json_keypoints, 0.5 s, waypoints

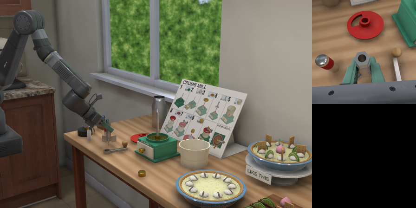R 481 -404 944, 71 -13 -69, -19 -98 0, 21. Base. Camera -342 -1798 1500, 60 76 -26, 79 -62 0
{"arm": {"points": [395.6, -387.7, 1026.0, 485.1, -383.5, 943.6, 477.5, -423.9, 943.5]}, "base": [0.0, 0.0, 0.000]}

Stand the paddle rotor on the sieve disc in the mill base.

{"arm": {"points": [400.0, -339.5, 1108.0, 488.4, -340.7, 1026.2, 485.9, -360.5, 1026.2]}, "base": [0.0, 0.1, 0.000]}
